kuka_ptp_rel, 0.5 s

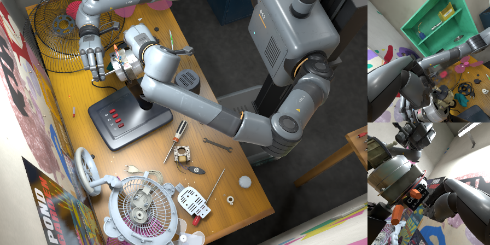R joints 65 35 -24 60 136 -61 -65, 703 -10 391, 11 85 -51, 10 50 86, 1, tips 17 38 124, 24 54 124, 6 56 124, -14 43 56. L joints 103 62 -81 81 -32 54 134, 565 -23 477, 7 -33 -94, -21 92 -34, 0, tips 24 -44 81, 23 -47 124, 6 -44 75, -13 -40 67. Torso joints 593. Base. Camera 675 587 1384, -16 -35 -93, -94 33 4

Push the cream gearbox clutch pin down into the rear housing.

R: PTP_REL {A1 0.18, A2 -0.19, A3 0.03, A4 -0.54, A5 -0.03, A6 -0.23, A7 -0.15}
R: GRIP(0.0)
L: PTP_REL {A1 -1.40, A2 0.27, A3 -0.09, A4 1.37, A5 -0.37, A6 -1.40, A7 -0.60}
